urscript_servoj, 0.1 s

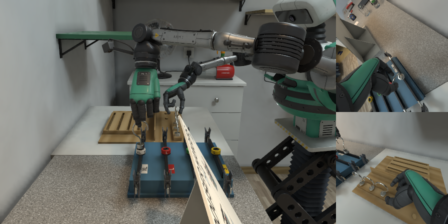R joints 75 80 -80 118 89 -34 40, 474 -189 74, -7 57 -82, 99 12 0, 20, tips 15 22 124, 15 71 125, 7 44 74, -10 40 66, -21 39 60. L joints 114 28 -105 66 92 -100 121, 595 193 171, -2 -34 -94, -7 -94 34, 12, tips 15 -28 124, 15 -65 126, 6 -43 74, -10 -40 66, -21 -39 59. Torso joints 274. Base. Camera 553 926 421, -4 -95 -30, -100 4 2
servoj([1.3092, 1.3970, -1.4013, 2.0673, 1.5604, -0.5874, 0.6932]) # right
rq_move(202) # right
set_thumb([0.015, 0.022, 0.124]) # right
set_index([0.015, 0.071, 0.125]) # right
set_middle([0.007, 0.044, 0.074]) # right
set_ring([-0.010, 0.040, 0.066]) # right
set_little([-0.021, 0.039, 0.060]) # right
servoj([1.9898, 0.4903, -1.8338, 1.1588, 1.6141, -1.7488, 2.1102]) # left
rq_move(224) # left
set_thumb([0.015, -0.028, 0.124]) # left
set_index([0.015, -0.065, 0.126]) # left
set_middle([0.006, -0.043, 0.074]) # left
set_ring([-0.010, -0.040, 0.066]) # left
set_little([-0.021, -0.039, 0.059]) # left
set_torso([0.274])
set_base([0.000, 0.000, 0.0000])

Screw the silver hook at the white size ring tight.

servoj([1.3081, 1.3959, -1.4024, 2.0668, 1.5581, -0.5862, 0.6944]) # right
rq_move(203) # right
set_thumb([0.015, 0.023, 0.124]) # right
set_ring([-0.010, 0.041, 0.066]) # right
servoj([1.9651, 0.5182, -1.8378, 1.1994, 1.5775, -1.6782, 1.9404]) # left
rq_move(255) # left
set_thumb([0.015, -0.030, 0.123]) # left
set_index([0.015, -0.061, 0.125]) # left
set_middle([0.006, -0.044, 0.074]) # left
set_ring([-0.011, -0.040, 0.066]) # left
set_little([-0.021, -0.039, 0.060]) # left
set_base([0.000, 0.000, 0.0001])
